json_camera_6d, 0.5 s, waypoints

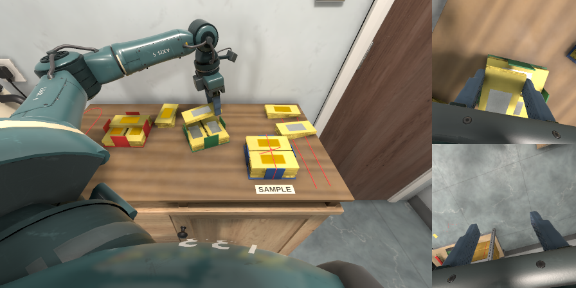R 455 260 79, 1 70 71, 8 -71 70, 76. L -7 -124 592, 12 66 74, 37 66 -65, 55. Base. Head 35 45. Camera 1279, 0 -71 -71
{"right": {"position": [0.455, 0.260, 0.079], "rotation": [-0.996, -0.055, 0.065, 0.085, -0.711, 0.698], "gripper": 0.076}, "left": {"position": [-0.007, -0.124, 0.592], "rotation": [0.921, -0.353, 0.165, 0.371, 0.662, -0.652], "gripper": 0.055}, "base": [0.000, 0.000, 0.000], "head": [0.610, 0.785]}

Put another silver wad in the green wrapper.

{"right": {"position": [0.454, 0.260, 0.079], "rotation": [-0.996, -0.056, 0.065, 0.085, -0.711, 0.698], "gripper": 0.076}, "left": {"position": [-0.006, -0.117, 0.599], "rotation": [0.924, -0.348, 0.160, 0.362, 0.658, -0.660], "gripper": 0.052}, "base": [0.000, 0.000, 0.000], "head": [0.610, 0.785]}
